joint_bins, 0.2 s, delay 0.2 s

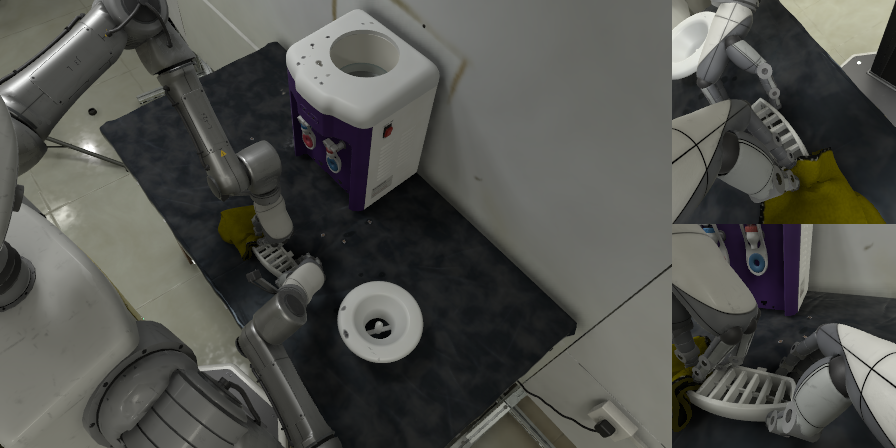R joints 8 33 -64 121 -17 -60 103, 442 -25 30, 11 56 -82, 98 -19 0, 39, tips 14 22 134, 25 77 136, 7 77 136, -12 71 131. L joints 91 35 -123 118 76 -30 2, 456 75 50, -3 39 -92, 18 91 38, 0, tips 16 -37 135, 24 -52 135, 2 -52 136, -11 -50 131. Torso joints 760. Base. Camera 100 -424 1088, 41 32 -85, 64 -77 1

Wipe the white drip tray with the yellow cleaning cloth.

128 128 128 128 128 128 128 58 128 128 128 128 128 128 128 128 128 128 128 128 129 126 128 123 136 130 122 0 128 128 128 128 128 128 128 128 128 128 128 128 128 128 128 128
